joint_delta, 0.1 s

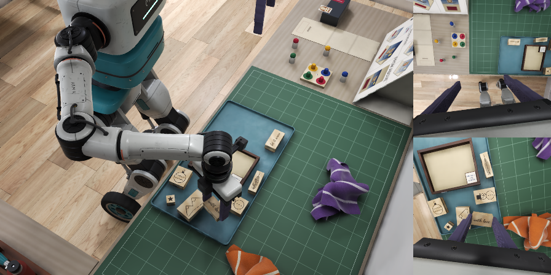R joints 94 61 -93 78 -88 91 -41, 511 -429 902, 0 0 -100, 86 -51 0, 58. L joints 128 21 -104 78 -56 98 -125, 470 102 1119, 0 0 -100, 0 -100 0, 128. Torso joints 321. Camera 667 -908 1865, -21 56 -80, 94 35 0

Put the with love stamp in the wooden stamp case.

R541495455534527493738487 L504497502492503507497500 T495
